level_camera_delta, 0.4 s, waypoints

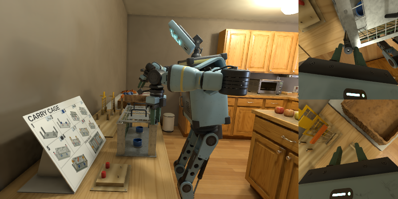R -77 151 1535, -42 87 28, 56 1 83, 40. L 40 233 741, 0 100 1, 55 -1 84, 35. Base. Camera 1270, 1 17 98, 100 -5 0

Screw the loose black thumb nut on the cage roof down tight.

R500500500500499500500 L500500501500398499500 B500500500
